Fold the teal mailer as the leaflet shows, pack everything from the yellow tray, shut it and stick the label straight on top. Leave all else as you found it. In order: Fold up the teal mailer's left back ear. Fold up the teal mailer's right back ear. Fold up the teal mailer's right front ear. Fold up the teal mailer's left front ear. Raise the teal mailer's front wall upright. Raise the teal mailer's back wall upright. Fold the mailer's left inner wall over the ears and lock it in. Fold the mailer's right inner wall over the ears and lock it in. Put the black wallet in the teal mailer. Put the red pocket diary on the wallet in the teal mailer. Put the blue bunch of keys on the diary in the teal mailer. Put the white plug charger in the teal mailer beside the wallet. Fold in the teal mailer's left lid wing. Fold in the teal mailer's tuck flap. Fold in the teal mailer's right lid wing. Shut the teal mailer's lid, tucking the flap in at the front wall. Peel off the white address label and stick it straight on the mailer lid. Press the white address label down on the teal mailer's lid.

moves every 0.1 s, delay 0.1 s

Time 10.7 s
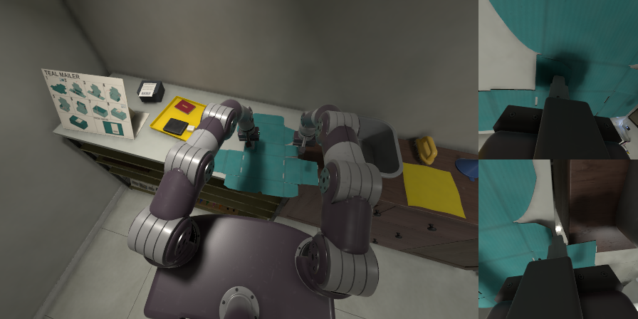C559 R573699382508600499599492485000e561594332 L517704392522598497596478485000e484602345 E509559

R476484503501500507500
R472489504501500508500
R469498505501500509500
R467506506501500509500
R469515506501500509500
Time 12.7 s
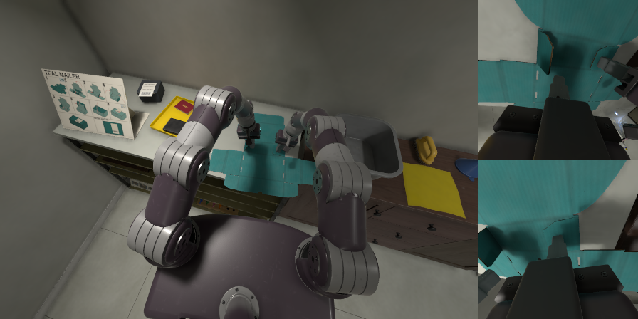C559 R547703387478598503596522485000e556601334 L515689381520598495597479486000e484582339 E509559

L488512441497501502500
L488512441497500502500
L489513444497500502500
L494521457
L501529473498500501500
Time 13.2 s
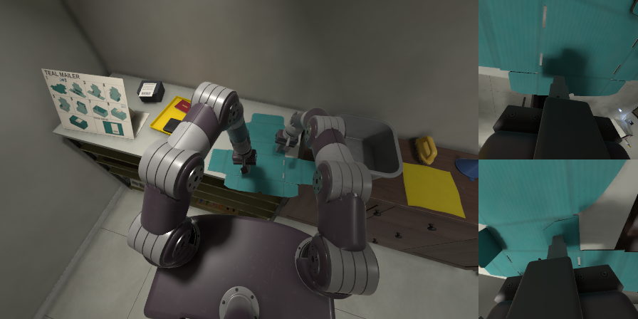C559 R547703387478598503596522485000e556601334 L509695351517598491597482486000e486575331 E509559

L502526488
R500501499 L501517497
R499486499 L499508500
R500469497499500498500
R504460490498500496500
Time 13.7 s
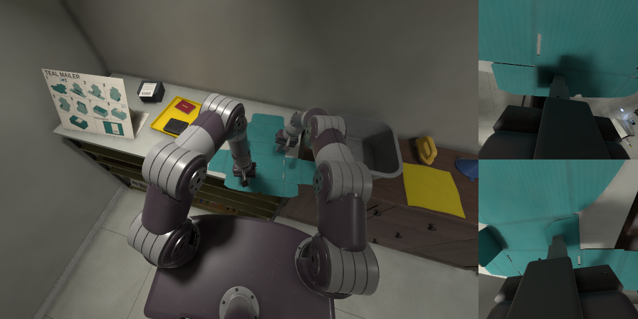C559 R547702387478598503596522485000e556599334 L509705344516598489598483487000e489582331 E509559

R509463479497500494500
R516482465496500493500
R521500454496500493500
R524509449496499493500
R524511449496499492500
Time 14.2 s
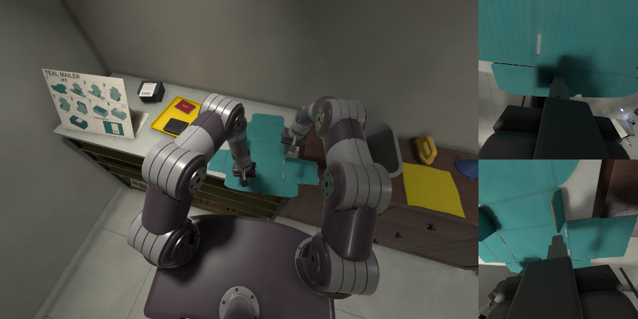C559 R552689376487599500598513484000e556581328 L509705344516598490598483487000e489582331 E509559

R523511449496500492500
R523511449496500492500
R524511448496499492500
R522512451496499493500
R516519461497500495500
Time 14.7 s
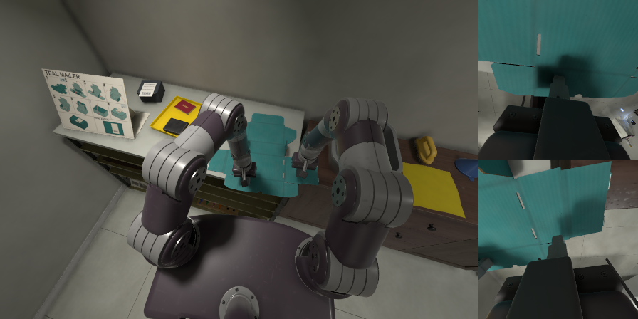C559 R566695347502600494599497485000e560575321 L509705344516598490598483487000e488582331 E509559

R509524474498500496500
R502521487
R497514496499500499500
R492507501
R489502502
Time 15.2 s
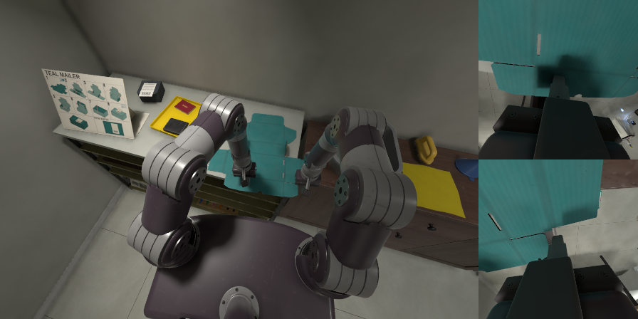C559 R570705334507599491599492486000e562581321 L509705344516598490598483487000e488582331 E509559

R490499502
R494498501
R495497501
R495494501
R495491501
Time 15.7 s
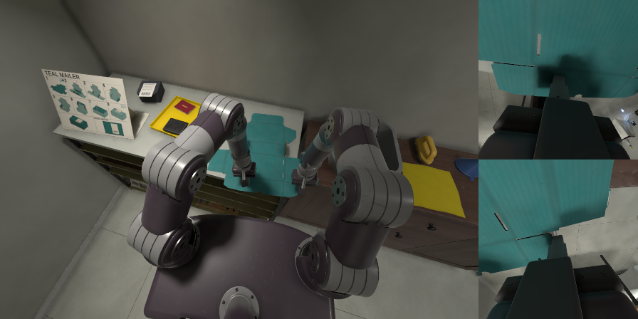C559 R567706335508599490599491486000e559582321 L508705344515598490598483487000e488582331 E509559

R494488501
R492485501500500502500
R491482501500500503500
R487480502501500505500
R483481502501500506500
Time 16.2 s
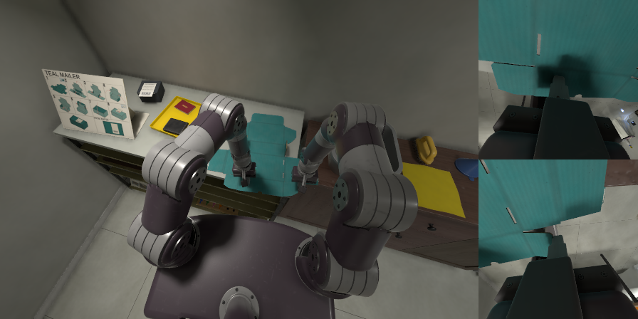C559 R565699335506599490599492485000e558575319 L509705344515598490598483487000e488582331 E509559

R478484503501500507500
R473488504501501507500
R469496505501501508500
R468502505501500508500
R471508505501500508500
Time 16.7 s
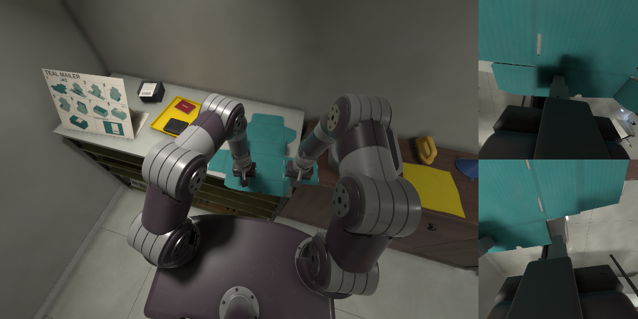C559 R554692337495600492599504484000e555569317 L509705344516598490598483487000e488582331 E509559

R474513505501501509500
R478517504502501509500
R482520503502500508500
R488521502501500506500
R493519502500500504500
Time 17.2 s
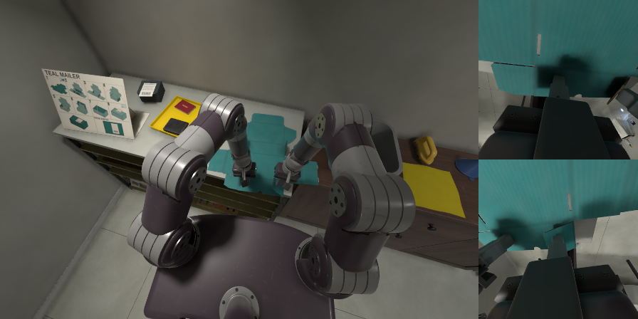C559 R541699339481598495597518484000e552577319 L509705344516598490598483487000e488582331 E509559

R497511501500501503500
hold
R499506501500500500500
hold
hold
